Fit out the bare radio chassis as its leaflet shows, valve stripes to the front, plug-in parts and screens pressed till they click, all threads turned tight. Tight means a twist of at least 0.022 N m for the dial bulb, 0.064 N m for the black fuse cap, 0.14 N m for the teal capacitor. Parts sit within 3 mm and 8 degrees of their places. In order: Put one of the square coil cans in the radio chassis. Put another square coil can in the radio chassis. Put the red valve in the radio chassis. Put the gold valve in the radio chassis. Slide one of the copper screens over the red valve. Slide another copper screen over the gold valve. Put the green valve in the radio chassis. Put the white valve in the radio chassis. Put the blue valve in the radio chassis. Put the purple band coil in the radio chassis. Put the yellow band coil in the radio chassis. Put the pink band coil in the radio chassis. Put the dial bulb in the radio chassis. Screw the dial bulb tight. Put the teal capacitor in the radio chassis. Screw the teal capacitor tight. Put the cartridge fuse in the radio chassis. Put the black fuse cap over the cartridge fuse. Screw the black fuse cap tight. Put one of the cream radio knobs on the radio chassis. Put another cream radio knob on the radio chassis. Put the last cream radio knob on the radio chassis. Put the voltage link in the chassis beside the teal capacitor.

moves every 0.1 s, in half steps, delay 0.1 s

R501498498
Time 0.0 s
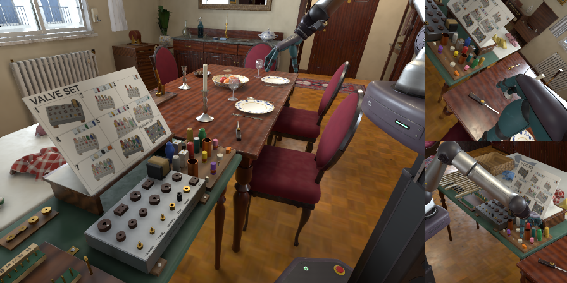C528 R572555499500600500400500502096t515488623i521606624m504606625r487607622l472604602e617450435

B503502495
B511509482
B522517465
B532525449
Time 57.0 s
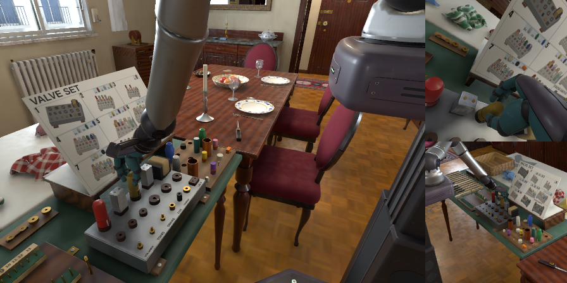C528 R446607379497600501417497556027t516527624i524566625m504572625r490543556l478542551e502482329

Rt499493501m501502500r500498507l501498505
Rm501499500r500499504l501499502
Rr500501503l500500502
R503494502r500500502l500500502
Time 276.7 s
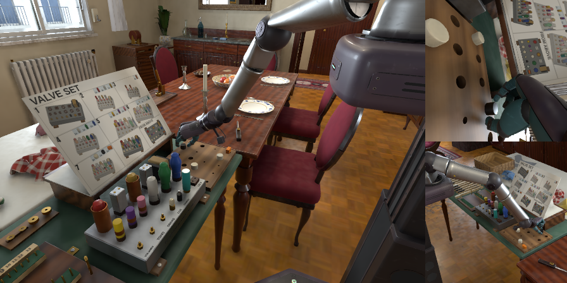C528 R471632471466585540410482461019t515523624i515571625m506543574r490541566l479539560e545516432

hold
Rt501504500i500496500
Rt500504500
Rt500504500i499496500
Rt500504500i499496500
Rt500501500i500498500
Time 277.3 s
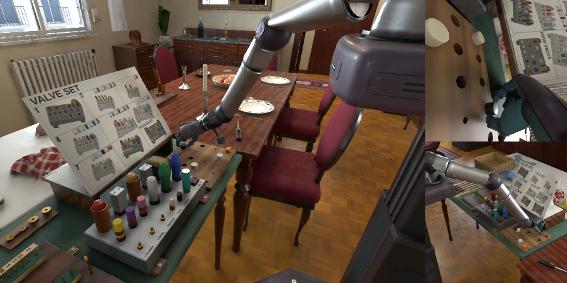C528 R472632471466585540410482461013t515527624i515567625m506543574r490541566l479539560e545516432

Rt501507498i501493498m500500499r500500498l500500499
Rt501512497i502488497m500500497r500500497l500500497
Rt501513496i502487496
R501488498t501513497m500500497r500500497l501500497
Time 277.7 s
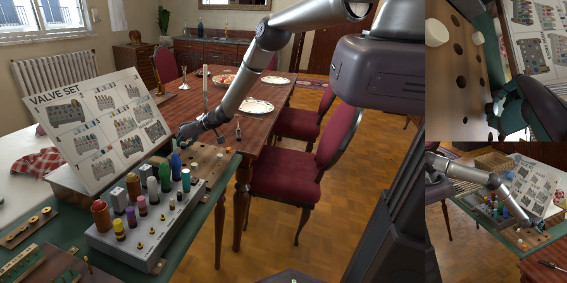C528 R471632471466585540410482461010t515529624i515565625m506543572r490541564l479540558e545516432

R501470498m500500497r500500497
R501442498m500500497l500500498
R499414497m500500497r499500497l500500498
R502392487
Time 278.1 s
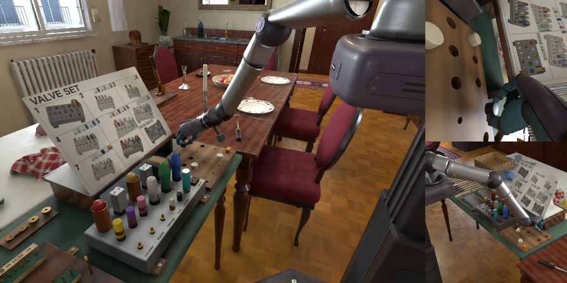C528 R472628471466585540410482461009t515529624i516564625m506544568r491540561l479540555e545511434

R504380469500498500500t501514496m500500497r500501497l500501498e519372532
R508386442500496500500
R509402415500492500500m500500497r500501498l500501498
R511424391500488500500
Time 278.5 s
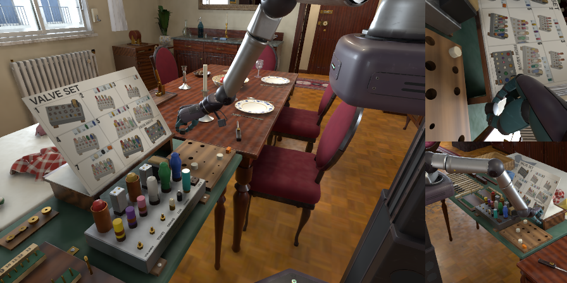C528 R472610468465585541410482461009t515530624i516564625m507544565r490541558l479541553e548492439

R511444377500486500500
R514460369500486500500t502513496m500501499r500501499l500501499
R514470365500486500500
R514474365500486500500e482468488
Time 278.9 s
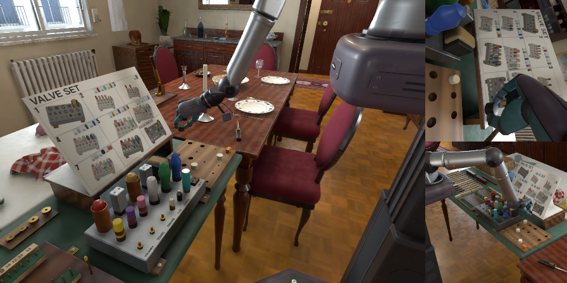C528 R474600449463584538413482454009t515530624i516564625m507544563r490542556l478541551e549478440

R514476365498486499500e480470487
R514476365498486499500
R514476365500486500500
R514476365500486500500
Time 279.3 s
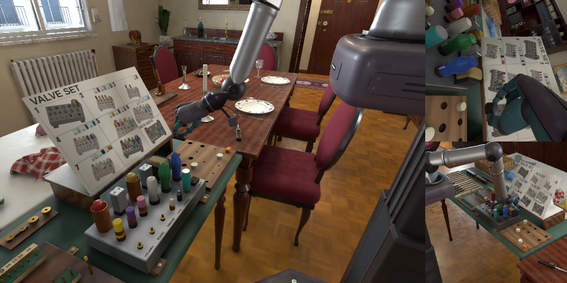C528 R476596427460585535417482448010t515530624i516564625m507545563r490542556l478542551e546472438

R514476365500486500500
R514480365500486500500
R515486363499486502500e448506467
R515504368500486500500e448526470
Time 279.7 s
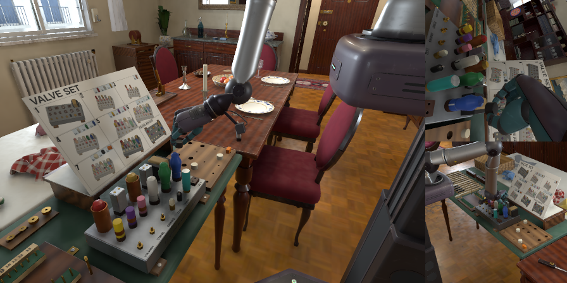C528 R478592404457585532421482441010t515530624i516564625m507545563r490542556l478542551e538469432

R515530375500488500500e444552469
R512560397500490500500
R509586429
R507592461
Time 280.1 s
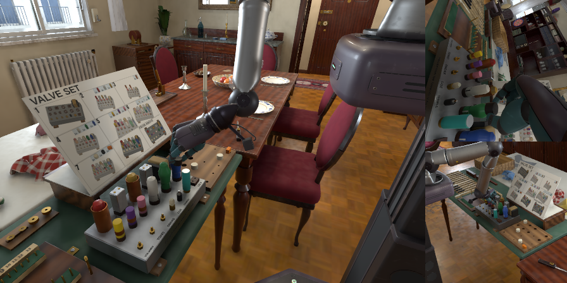C528 R480595383455585529425482436010t515530624i516564625m507545563r490542556l478542551e529476427

R505582482
R503556495
R501530498
hold
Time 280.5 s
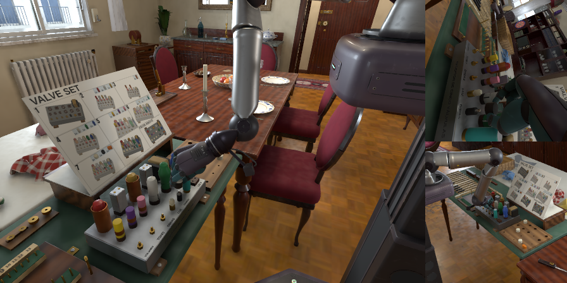C528 R480609378455585528426482435010t515530624i516564625m507545563r490542556l478542551e525491424

hold
R503500499
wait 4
R503500502
hold
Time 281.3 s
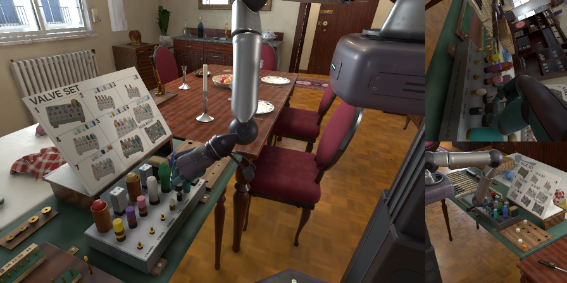C528 R480611378455585528426482435010t515530624i516564625m507545563r490542556l478542551e525492424

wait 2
R501498498
hold
R501498498501500498500
R500502500505500489500t502514496i501489497r499501500
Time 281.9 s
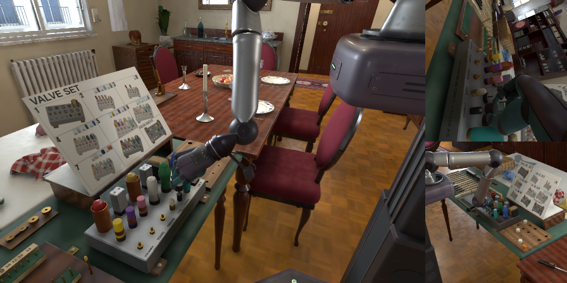C528 R480611379455585528426482435010t515530624i516564625m507545563r490542556l478542551e525492424

R498506499511500481500
R497508498510500482500
R499510497
R501512498
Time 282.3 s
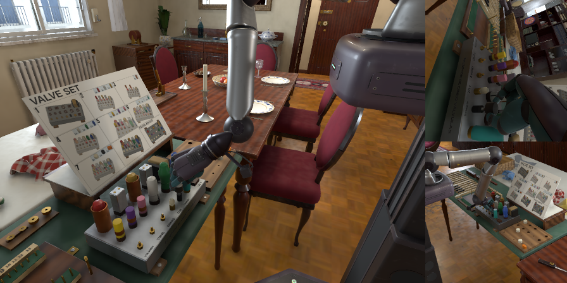C528 R480612379462587532425491434010t516530624i515564625m507545563r490543556l478542551e521489421

R504514501501500498500e503516502
R503514499e503516502
R503514499500502500500
R501510498500516500500
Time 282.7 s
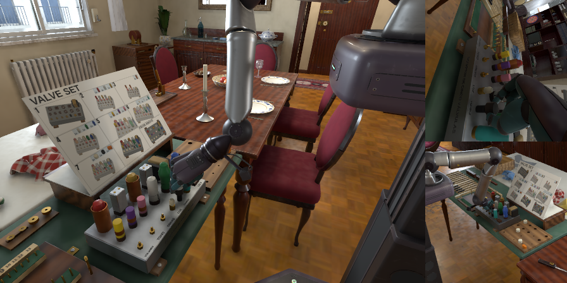C528 R480615379463587532425492434010t516530624i515564625m507545563r490543556l478542551e521490420

R501506498500538500500
R499500494500568500500
R497500493500594500500e482560469
R494500494502610501500
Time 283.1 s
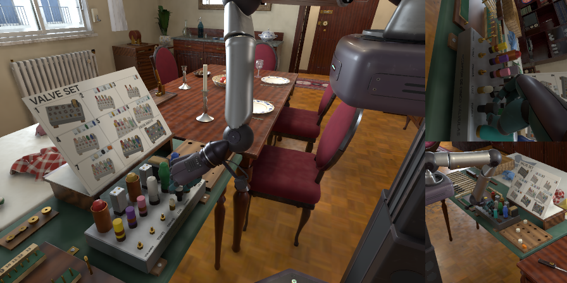C528 R480616379471587540412492454010t515530624i515564625m507545563r490543556l478542551e519494418

R493500496503616499500e490584464
R495500497503602499500e493578464
R496500499501580498500
R498496499501550498500
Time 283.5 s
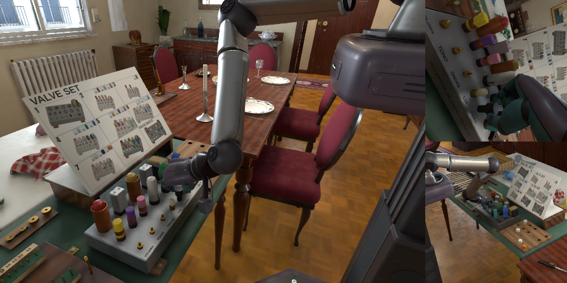C528 R480616378499587549401492513009t515530624i515564625m507545562r490543556l478542551e517506413

R500492500
hold
R501492498
hold
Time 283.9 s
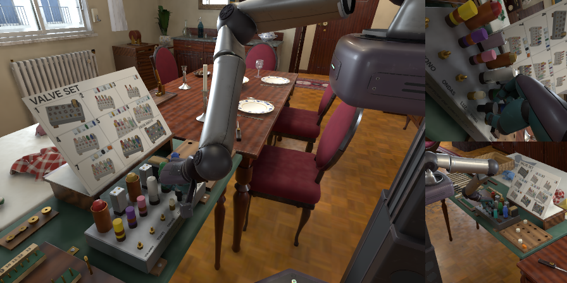C528 R480615378508587549404493528009t516530624i515565625m507545562r490543556l478542551e517510411

R501494498
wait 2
Rt500507498i501494498
R504496498501494503500t499500500i500500501
R507498497501474506500t500498500i500502500
R511500498502450511500t500496500i500504500e501476513
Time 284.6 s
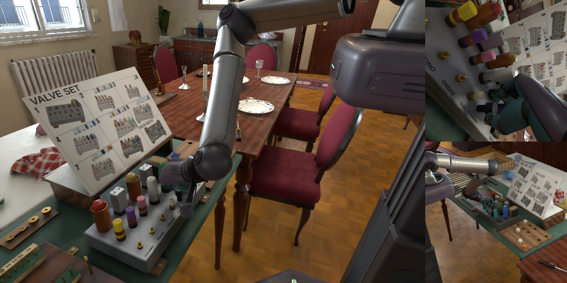C528 R480615378507587549404492528011t516529624i515566625m507545562r490543556l478542551e517510410

R516504501502418518500e506462523
R519506503503392524500t500497500i500501500m500500501e510454531
R519506508499380526500i500501500m500499505r500500503l500499501
R518506510496382524500t499498500m500499506r500499504l501498505
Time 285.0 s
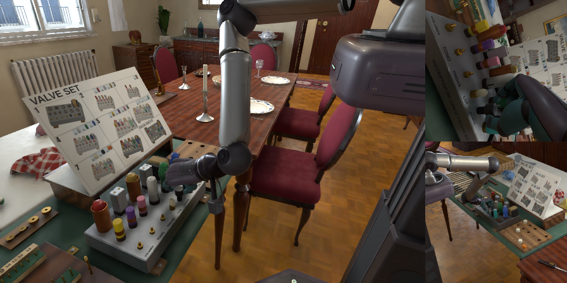C528 R480615378480585548402483490016t516525624i515569625m507545563r490543556l478542551e517505413

R515504510493402517500m500500506r501497505l500498504
R512504511494424513500m500500502r501497504l500499502
R508502506496454507500m500500502r500499504l500500502
Rm500500502r500501503
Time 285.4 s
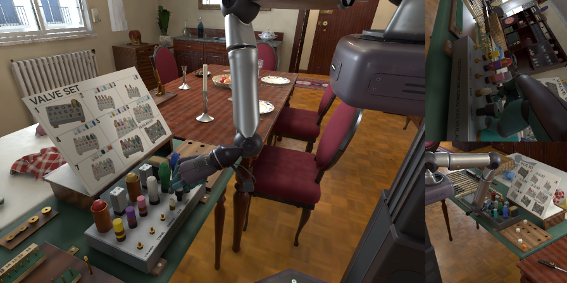C528 R480616379448582525427472438018t516524624i515570625m507544569r490540562l478540555e519498417

Rr500500502
Rm500500502r500500502l501500502
Rm500500502
Rm500500502l500500502
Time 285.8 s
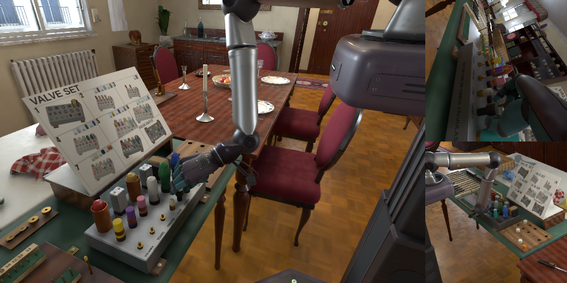C528 R481616379445581519433470432018t515524624i515570625m507543572r490540566l479540558e519497417

Rt500505500i500495500m500500502l500499502
hold
R502498501500502500500i500495500
R503500499500504500500t499499500i500495500
R501500498500516500500t499502499i500497499
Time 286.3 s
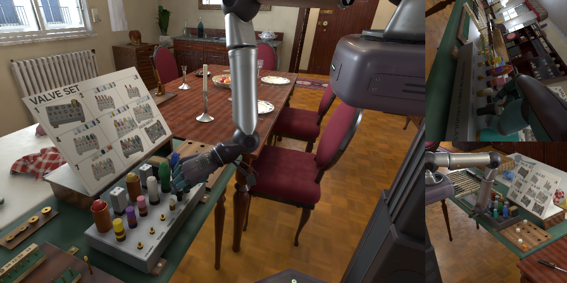C528 R481616379445581519433470432013t516527624i515566625m507543574r490540566l478539560e519497418

R502500497500536500500t500508498i501493498m500500499r500500499l500501499
R502500494499566502500t501514496i502488496m500500497r500500497l501500497
R500500493499598502500t502514496i502487496l501501497e523584498
R497500491500620500500m500500497r500500497
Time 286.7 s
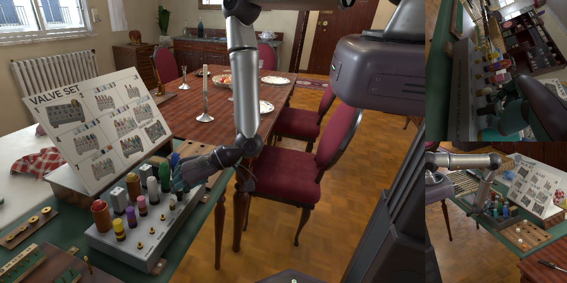C528 R480616379449581527423470444011t515528624i515564625m507543573r490540565l479539558e520501418

R496500492501634498500m500500497r500500497l501500498
R493500493502638497500m500500497r500500497l500500498e480600419
R491500496502640497500m500500497r500500497l500500498e445564385
R491498496502628497500e427526376
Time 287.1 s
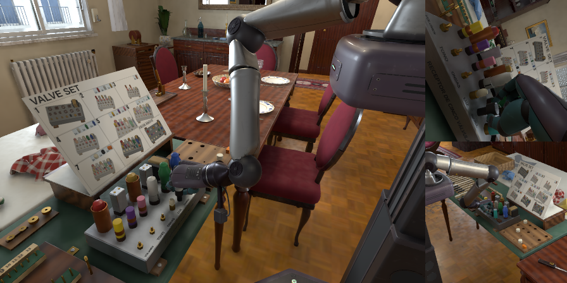C528 R480616378478582553405470508010t515529623i515564625m507544569r490540561l479540555e523519413

R489498498503606499500m500500497r500501497l500501498e441512398
R494496498502576501500e467508434
Rt503513497m500500497l500501498
R501496498500518500500m500501498r499501499
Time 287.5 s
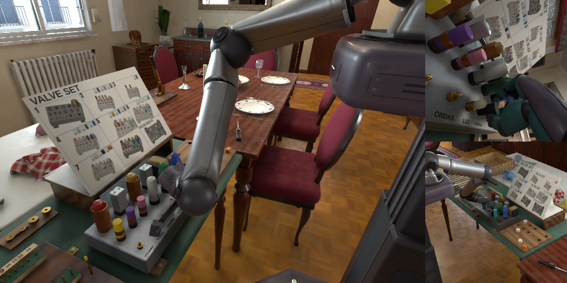C528 R479616378516581556428470563010t514529623i515564625m507544565r490541558l479541553e513522396

R501498498
hold
Rt503512497r500501499l500501499
R501498498502496501500t502509498i501490497
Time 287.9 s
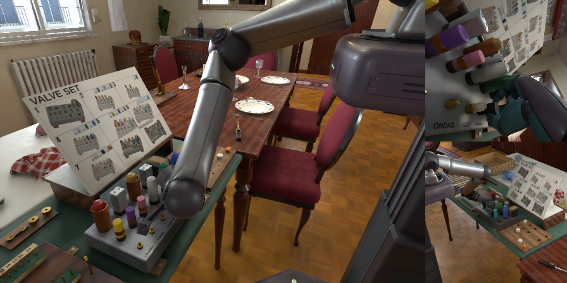C528 R479616378521581555434471569010t515529624i515565625m507545563r490542557l478541552e513523394

R506498499501478503500t501503499i501496499l501500500
R509498497501452503500t500499500i500501500r500499501l500499501
R513498499499416502500t500497500i500503500
R517498500500388500500t500497500e485424533
